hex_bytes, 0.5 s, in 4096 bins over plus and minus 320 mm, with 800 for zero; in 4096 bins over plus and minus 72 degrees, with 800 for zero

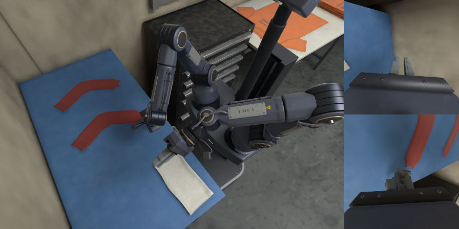R -111 896 549, -29 85 43, -48 -52 70, 14. L -31 658 243, -74 47 -48, -45 -88 -16, 13. Base. Camera 1836, 2 83 55, 100 -2 0

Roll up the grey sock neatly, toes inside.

7F769087C7C37FF7F2EA1802800800800800800E27800800800
